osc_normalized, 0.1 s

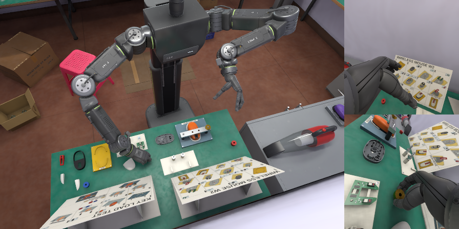R 476 -351 17, 0 -1 -100, 58 82 -1, 22, tips 12 21 105, 20 56 106, 6 56 105, -8 34 52, -18 33 47. L 502 35 370, 42 -62 -66, -85 -53 -5, 81, tips 13 10 103, 18 -89 104, 3 -89 105, -11 -90 102, -24 -88 86. Base. Camera 823 -335 1028, -46 19 -87, 37 93 0

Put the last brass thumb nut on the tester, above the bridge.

[-0.016, 0.089, 0.046, 0.000, 0.000, 0.000, 0.83, 0.000, 0.000, 0.000, 0.000, 0.000, 0.000, 0.000, 0.000, 0.000, 0.000, 0.000, 0.000, 0.005, 0.000, -0.012, 0.000, 0.000, 0.000, 0.000, 0.000, 0.000, -1.00, 0.000, 0.000, 0.000, 0.000, 0.000, 0.000, 0.000, 0.000, 0.000, 0.000, 0.000, 0.000, 0.000, 0.000, 0.000, 0.000, 0.000, 0.000]
